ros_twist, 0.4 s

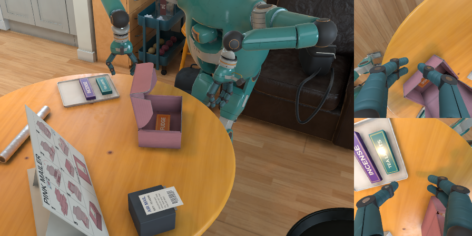R 493 -178 117, 0 0 -100, -75 66 0, 61, tips 0 -40 145, 12 38 146, -12 38 146. L 472 284 161, 20 -3 -98, 96 -18 21, 19, tips 0 18 145, 12 -17 147, -12 -17 147. Base. Camera 1496 880 970, -64 -48 -60, -63 78 4

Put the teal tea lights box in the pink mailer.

right_twist: {linear: {x: 0.044, y: -0.198, z: -0.097}, angular: {x: 0.00, y: 0.00, z: 0.45}}
right_gripper: {position: 0.061}
right_thumb: {thumb_x: 0.000, thumb_y: 0.000, thumb_z: 0.000}
right_index: {index_x: 0.000, index_y: 0.000, index_z: 0.000}
right_middle: {middle_x: 0.000, middle_y: 0.000, middle_z: 0.000}
left_twist: {linear: {x: 0.000, y: 0.000, z: 0.000}, angular: {x: 0.00, y: 0.00, z: 0.00}}
left_gripper: {position: 0.018}
left_thumb: {thumb_x: 0.000, thumb_y: 0.000, thumb_z: 0.000}
left_index: {index_x: 0.000, index_y: 0.000, index_z: 0.000}
left_middle: {middle_x: 0.000, middle_y: 0.000, middle_z: 0.000}
cmd_vel: {linear: {x: 0.000, y: 0.000}, angular: {z: 0.000}}
